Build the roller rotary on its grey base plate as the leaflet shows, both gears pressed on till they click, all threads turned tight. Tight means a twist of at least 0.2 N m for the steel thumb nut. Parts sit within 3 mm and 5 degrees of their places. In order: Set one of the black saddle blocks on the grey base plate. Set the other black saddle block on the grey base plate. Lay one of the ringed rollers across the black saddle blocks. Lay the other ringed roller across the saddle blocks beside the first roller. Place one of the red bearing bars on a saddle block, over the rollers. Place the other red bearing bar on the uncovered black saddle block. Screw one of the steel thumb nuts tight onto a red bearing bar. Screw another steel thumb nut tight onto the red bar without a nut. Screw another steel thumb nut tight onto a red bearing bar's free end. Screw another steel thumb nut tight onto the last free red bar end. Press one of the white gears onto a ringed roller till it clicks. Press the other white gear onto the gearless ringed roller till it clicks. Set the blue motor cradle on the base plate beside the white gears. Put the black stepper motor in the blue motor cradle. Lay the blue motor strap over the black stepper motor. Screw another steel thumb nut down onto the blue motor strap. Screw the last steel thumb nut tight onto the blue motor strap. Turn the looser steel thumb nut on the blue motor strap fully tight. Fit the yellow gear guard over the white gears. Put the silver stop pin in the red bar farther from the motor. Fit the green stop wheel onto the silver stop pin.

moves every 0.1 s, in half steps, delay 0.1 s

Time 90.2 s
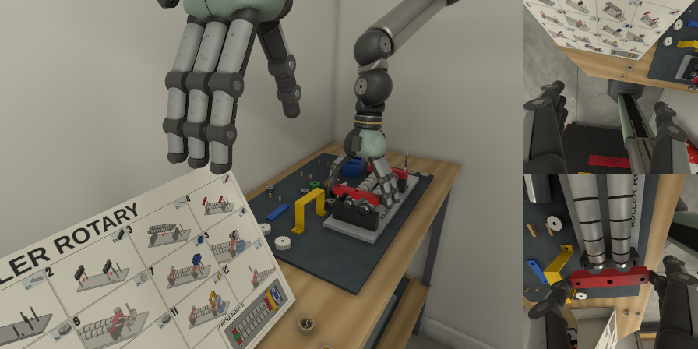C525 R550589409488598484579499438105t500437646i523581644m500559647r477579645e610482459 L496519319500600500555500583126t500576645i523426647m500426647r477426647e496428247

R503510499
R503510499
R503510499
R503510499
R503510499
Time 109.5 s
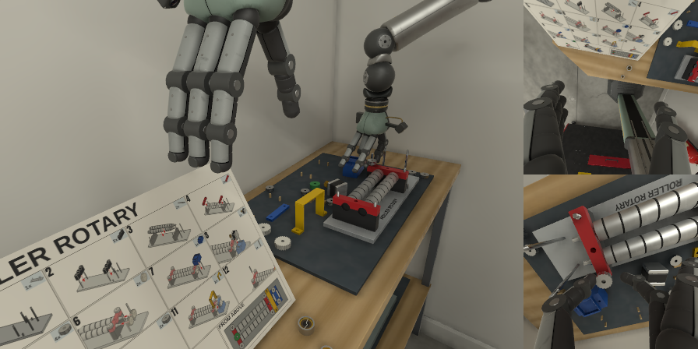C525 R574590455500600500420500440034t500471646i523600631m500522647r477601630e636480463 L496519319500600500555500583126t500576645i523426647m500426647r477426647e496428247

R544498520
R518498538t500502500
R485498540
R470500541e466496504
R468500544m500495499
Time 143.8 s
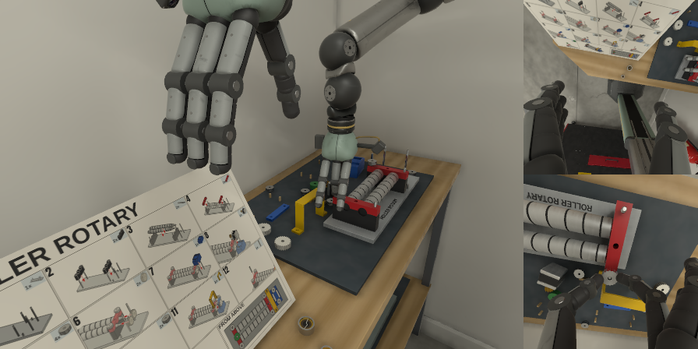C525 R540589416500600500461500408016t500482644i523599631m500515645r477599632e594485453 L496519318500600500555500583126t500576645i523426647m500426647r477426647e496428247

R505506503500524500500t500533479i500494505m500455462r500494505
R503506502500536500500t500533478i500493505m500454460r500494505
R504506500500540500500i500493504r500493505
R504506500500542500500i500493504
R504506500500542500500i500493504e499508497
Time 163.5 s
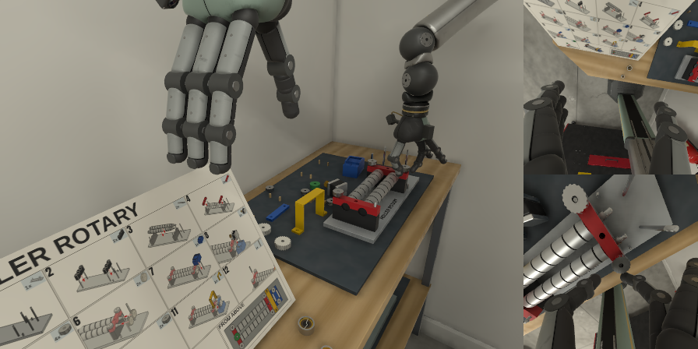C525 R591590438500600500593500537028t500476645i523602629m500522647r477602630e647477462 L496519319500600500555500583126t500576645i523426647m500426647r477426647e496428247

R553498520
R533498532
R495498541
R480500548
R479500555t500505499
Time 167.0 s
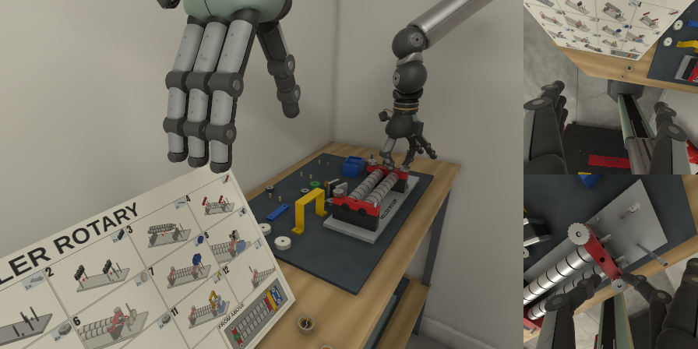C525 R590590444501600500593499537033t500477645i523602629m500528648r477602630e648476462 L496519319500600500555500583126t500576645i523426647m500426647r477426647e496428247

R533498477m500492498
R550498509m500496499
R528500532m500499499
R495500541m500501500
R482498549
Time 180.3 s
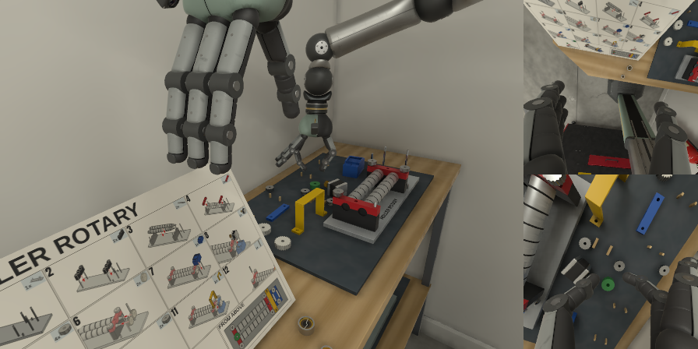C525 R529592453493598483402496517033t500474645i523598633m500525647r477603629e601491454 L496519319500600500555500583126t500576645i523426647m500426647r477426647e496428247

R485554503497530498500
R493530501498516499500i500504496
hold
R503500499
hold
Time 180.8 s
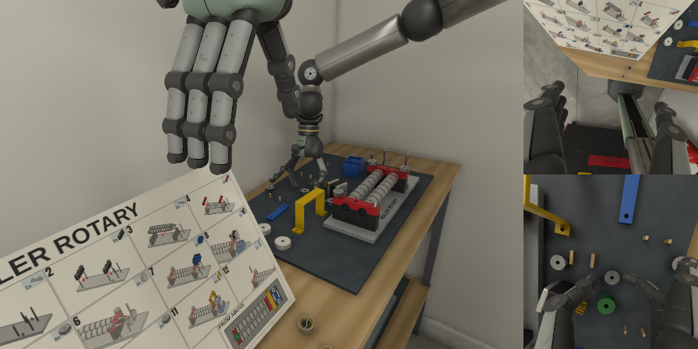C525 R525605453492598481410501543033t500474645i523597634m500525647r477603629e593500448 L496519318500600500555500583126t500576645i523426647m500426647r477426647e496428247

hold
Ri500504497
R503500499
R502508501
R501516503502498501500i500504496
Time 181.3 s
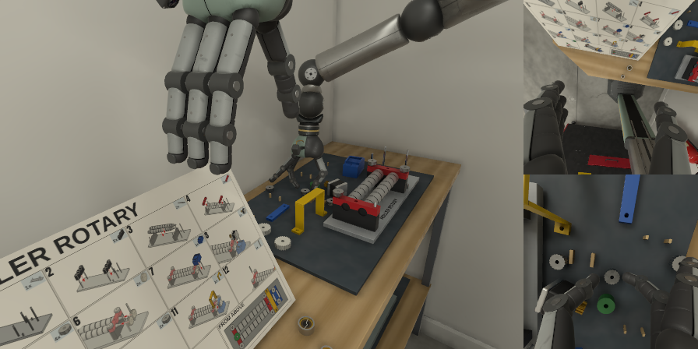C525 R525606454491598481409500542033t500474645i523599632m500525647r477603629e593500447 L496519319500600500555500583126t500576645i523426647m500426647r477426647e496428247

R501518503502496501500
R503514504502496501500t500503500m500498500
R503508502t500506500m500495500
hold
Rt500505500m500495500
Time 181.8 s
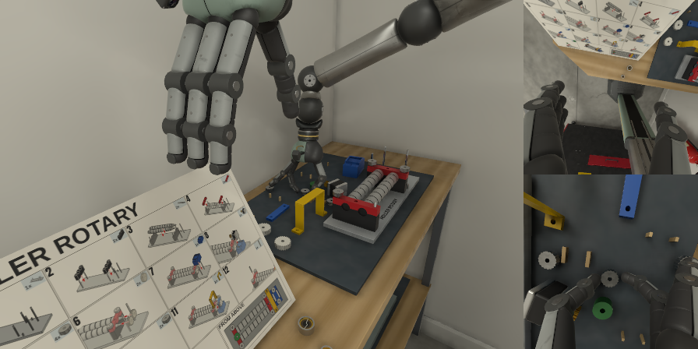C525 R525609455492598482408500540028t500477645i523599633m500522647r477603629e591501446 L496519318500600500555500583126t500576645i523426647m500426647r477426647e496428247

Rt500505500m500495500
Rt500502499m500497499
Rt500507498i500503498m500491497r500498501
Rt500511496i500499501m500485494r500495504
R503496499t500511496i500496503m500484494r500494505
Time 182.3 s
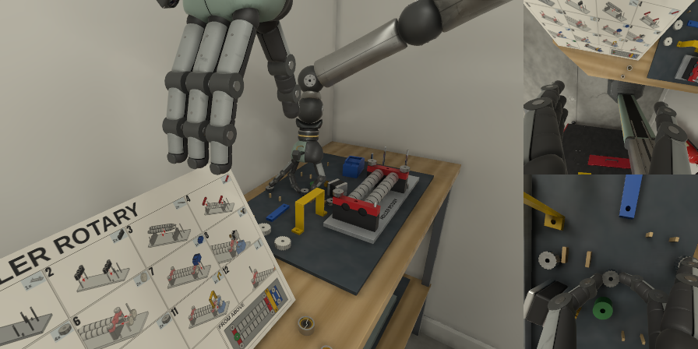C525 R525609455491598482408500540019t500481645i523599632m500518646r477600631e591501445 L496519319500600500555500583126t500576645i523426647m500426647r477426647e496428247

R503484499t500507498i500493506m500491497r500494505
R504468497500498500500t500505498i500493505m500493498r500494505e508476511
R507446492502488501500i500493505r500494505
R511428484504474500500r500493505
R518418471506456501500i500495503
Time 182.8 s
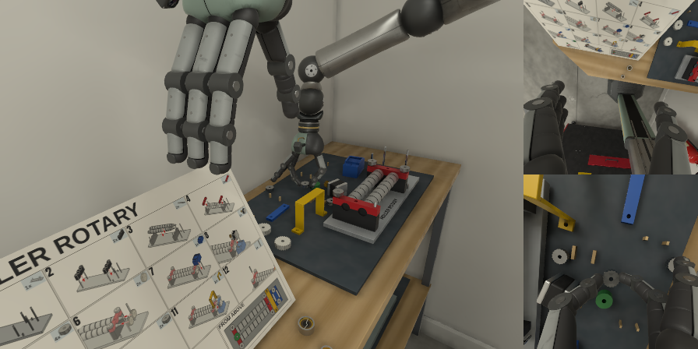C525 R526599453493598483405499531020t500481645i523590639m500518646r477592638e595495451 L496519319500600500555500583126t500576645i523426647m500426647r477426647e496428247

R525416459507442499500r500498501
R533426450507434499500t500506498i500497502m500490497r500498501
R537444443505432498500t500507498i500496502m500488496r500497502e507458513
R539462439505434498500t500509497m500486495r500495503e493456508
R541474436504434497500t500510496m500485494e489462503
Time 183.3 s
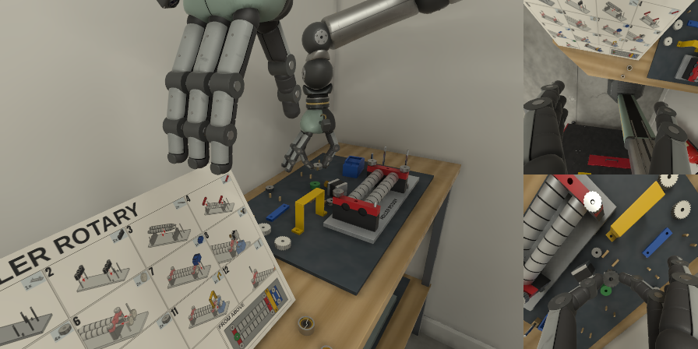C525 R533583441501599487402498479019t500481645i523585642m500518646r477587641e600485456 L496519318500600500555500583126t500576645i523426647m500426647r477426647e496428247

R543486435502434497500t500509497i500497501m500487495r500498501e485478498
R544494433500434496500t500505499i500497502m500493498r500498501
R543498430500434496500t500504499i500497501e471482491
R544498429498434495500e467476489
R545500427497434494500t500506498i500499500m500492497e465486485
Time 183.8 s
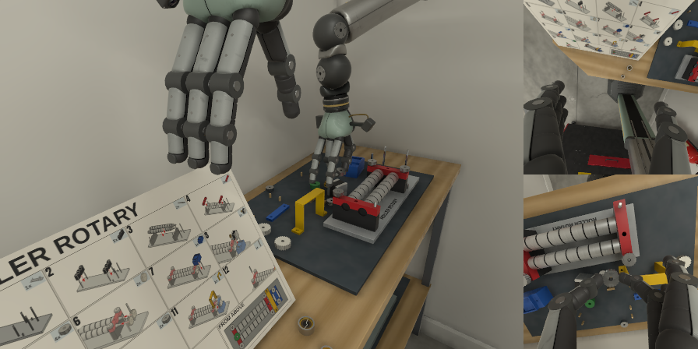C525 R544581424510599493433502426020t500481645i523580644m500518646r477583643e597478456 L496519319500600500555500583126t500576645i523426647m500426647r477426647e496428247

R548504426498436492500t500505498
R546508425497442494500
R543512430494452494500
R533516450496468495500
R523518471497482496500
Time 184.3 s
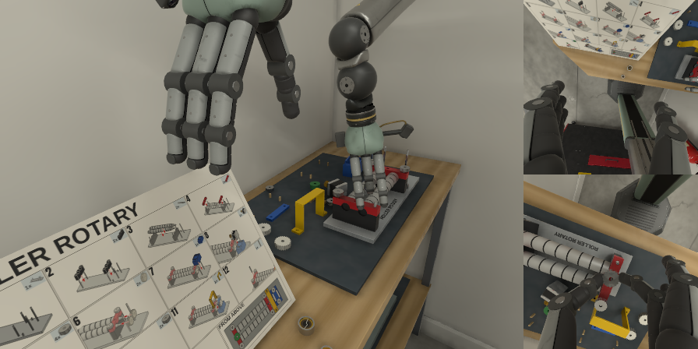C525 R556583405519598497480501402020t500481645i523580644m500518646r477583643e589477451 L496519318500600500555500583126t500576645i523426647m500426647r477426647e496428247

R511512488
hold
R503498499500500500500
hold
R503500499
R503504499498500499500
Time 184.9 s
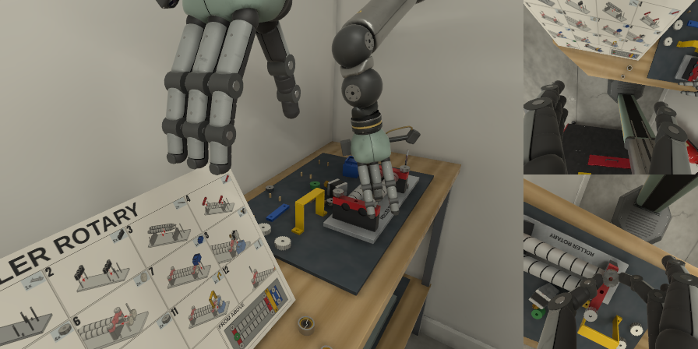C525 R558585402520598498485501401020t500481645i523580644m500518646r477583643e586480450 L496519318500600500555500583126t500576645i523426647m500426647r477426647e496428247

R503508499497500498500
R501508498
R500506500
R503506499
R503506499
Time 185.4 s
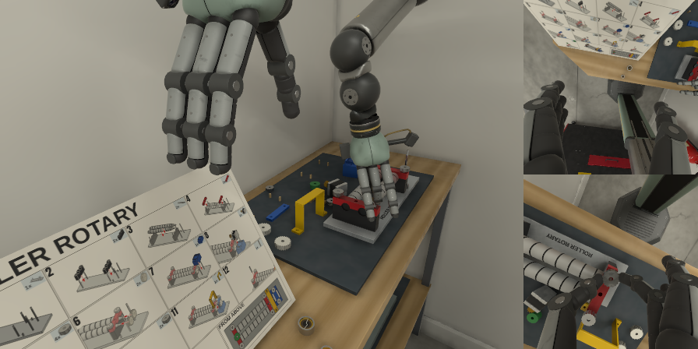C525 R558587402521598496485499401020t500481645i523580644m500518646r477583643e586481449 L496519318500600500555500583126t500576645i523426647m500426647r477426647e496428247

R503506499
R503508499
R503510499
R502508501
R503504499
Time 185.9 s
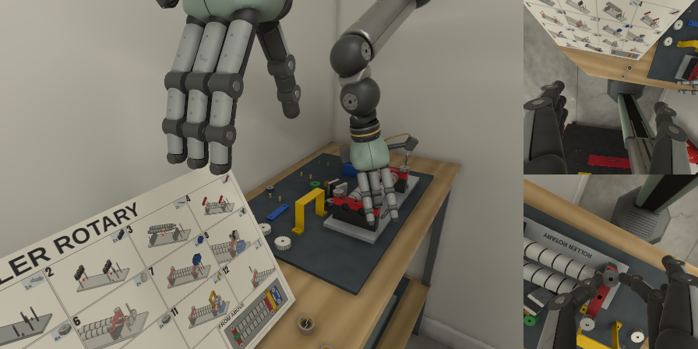C525 R558590402521598496485499401019t500481645i523580644m500518646r477583643e586483449 L496519318500600500555500583126t500576645i523426647m500426647r477426647e496428247

R503502499t500506498
R503498499t500507498i500499500m500490497r500499500
Rt500509497m500489496
Ri500499501r500498501
Rr500497501
Ri500499501
hold
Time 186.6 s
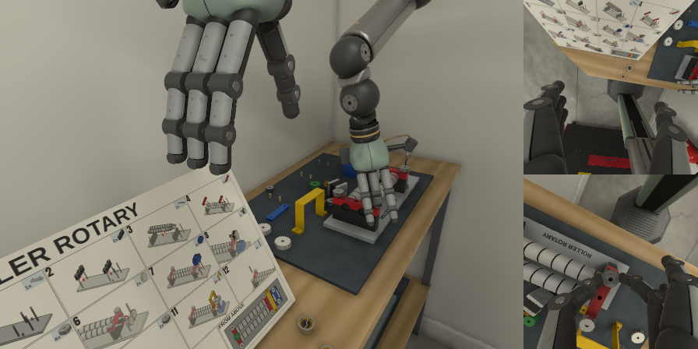C525 R558590402521598496485499401019t500481645i523579645m500517646r477580644e586483449 L496519318500600500555500583126t500576645i523426647m500426647r477426647e496428247

Rt500508497r500498501
R503500499501500503500t500504499m500495499r500499500
R503500499500500504500t500499500i500501500m500500501r500501500
R505500498501500510500m500501500
R505500498503500520500t500499500
R516500500504500525500t500499500m500501499
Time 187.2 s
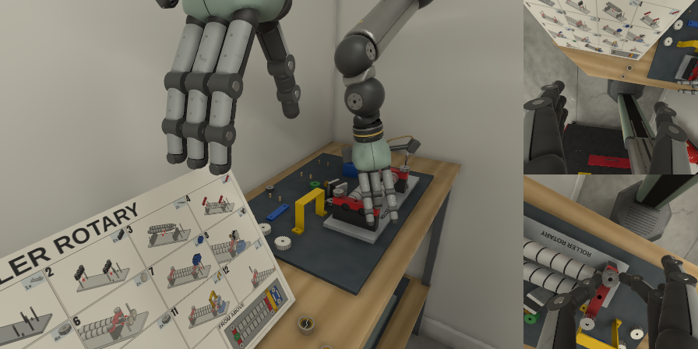C525 R558590402513599497485499401022t500479645i523579645m500519646r477580644e590483451 L495519318500600500555500583126t500576645i523426647m500426647r477426647e496428247

R530500503506500526500t500499500i500499500m500502500
R522498510504500518500m500502500
R496498516501500510500t500499500
R469498519t500499500i500508496r500507496
R454498520t500499500
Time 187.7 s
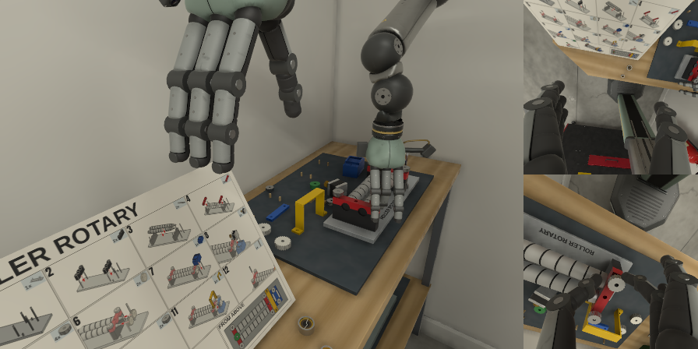C525 R559590404499600500485500401031t500478645i523580645m500527647r477581644e598483455 L496519318500600500555500583126t500576645i523426647m500426647r477426647e496428247

R457500499i500507496m500493499
R476500461m500491498
R504498452t500499500i500507495m500497500r500507496
R533496473i500512492m500501500r500511493e497500498
R553498491i500512492r500512491
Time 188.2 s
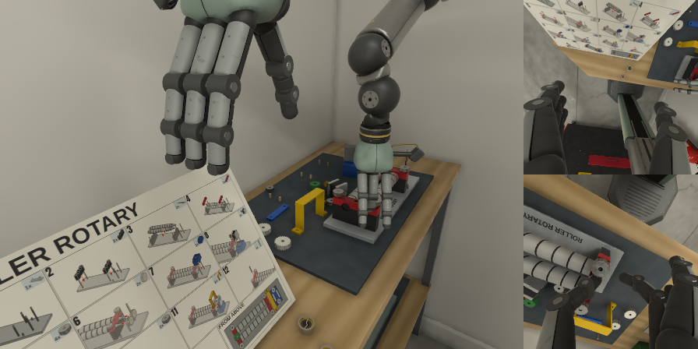C525 R554590399499600500485500401026t500476645i523589639m500520646r477590639e592484452 L495520319500600500555500583126t500576645i523426647m500426647r477426647e496428247

R562500487i500509494r500508494
R552500501t500507498
R530500537t500508498
R497500546t500503499i500501499r500501499
R469500526i500502498r500502498
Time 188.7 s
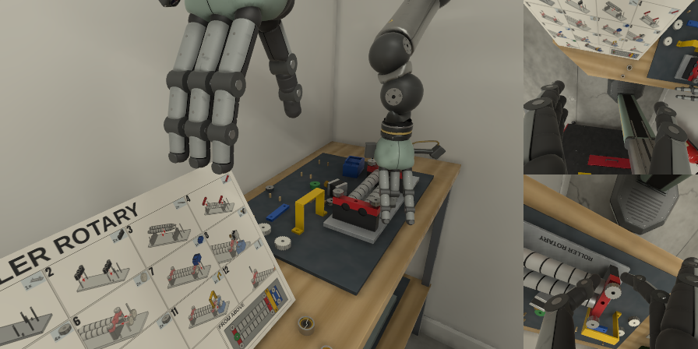C525 R565590403499600500485500401028t500477645i523599632m500522646r477600632e600483456 L496519318500600500555500583126t500576645i523426647m500426647r477426647e496428247

R453498510t500499500i500503497
R443498512i500504497
R453498494m500493499e460496482
R477498460m500491499
R506498453i500501499m500497500
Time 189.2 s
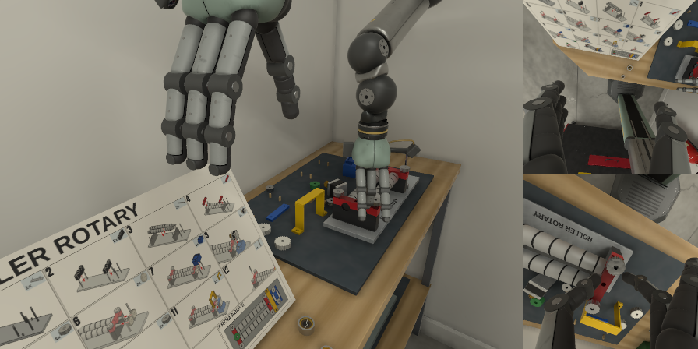C525 R553590404500600500485500401029t500476644i523602630m500523647r477602630e595482454 L495520318500600500555500583126t500576645i523426647m500426647r477426647e496428247

R535498474
R551498490m500501500
R562502487t500503500
R552500501t500507499
R530498537t500508499
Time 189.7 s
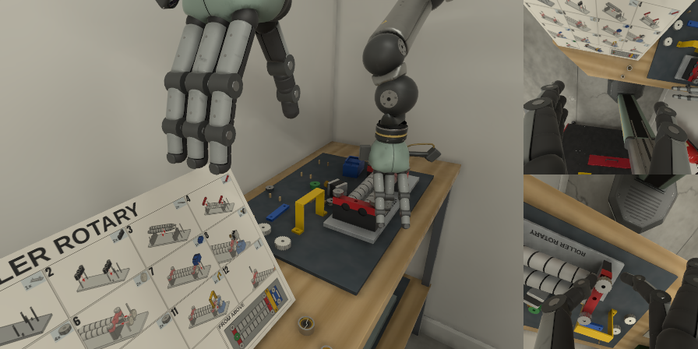C525 R562590398499600500485500401032t500472646i523602629m500522647r477602630e595484454 L496519319500600500555500583126t500576645i523426647m500426647r477426647e496428247

R499498547t500503499
R469500526t500501500e492488498
R452500508
R441498511
R455500495m500493499
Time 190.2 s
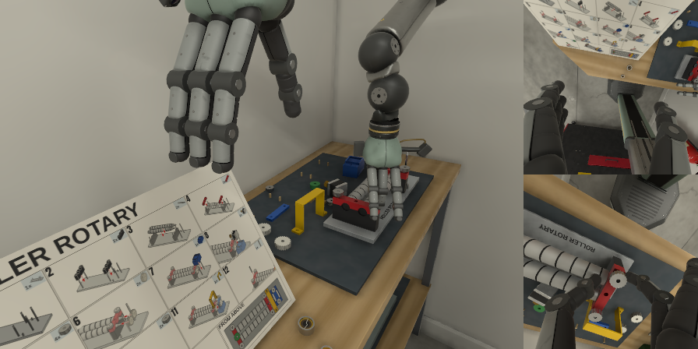C525 R558590405500600499486499401034t500477645i523602629m500529648r477602630e598482455 L496519318500600500555500583126t500576645i523426647m500426647r477426647e496428247

R478500461m500492499
R508498452m500498500
R535496474
R551498490m500501500
R561500486
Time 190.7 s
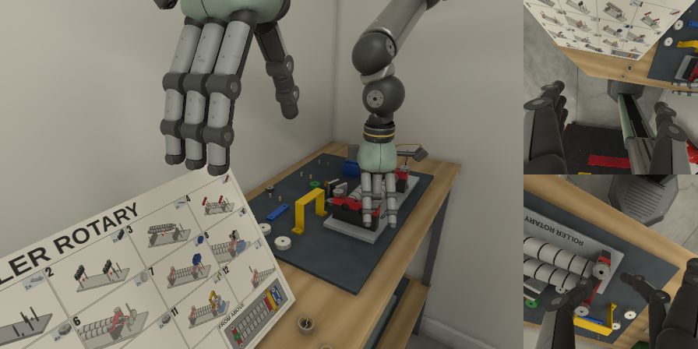C525 R556590400499600501485501401031t500473646i523602629m500521647r477602630e592484452 L495520318500600500555500583126t500576645i523426647m500426647r477426647e496428247

R550500500e525498512
R530500537t500508498e541486521
R499500547t500503499
R470500525
R454498509
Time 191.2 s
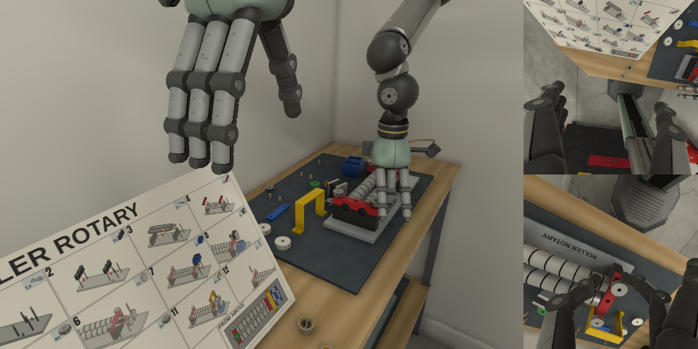C525 R563590405499600500485500401028t500477645i523602629m500522647r477602630e601482456 L496519318500600500555500583126t500576645i523426647m500426647r477426647e496428247

R445498513t500499500
R455498495m500493498
R477498460m500491498
R507498451m500497499
R533498473
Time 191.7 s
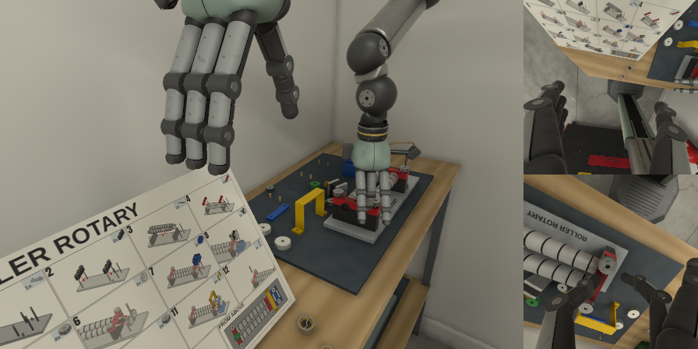C525 R553590400500600500485500401027t500476645i523602629m500521646r477602630e593483453 L495520319500600500555500583126t500576645i523426647m500426647r477426647e496428247

R551498490m500501500
R562502487t500503500e518502508
R552500501t500507499
R530498537t500508499
R497500546t500503499
